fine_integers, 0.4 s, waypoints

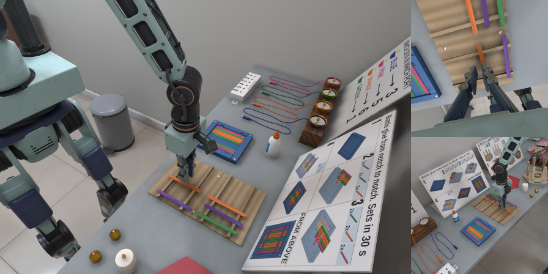R 472 194 50, 0 -1 -100, 14 -99 1, 14. Base. Camera 762 -125 606, -42 58 -69, 79 61 3
47217,19386,4970,31248,2213,20,1370,0,0,0

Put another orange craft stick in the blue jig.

47333,18165,4633,31263,2239,-112,1370,0,-10,0
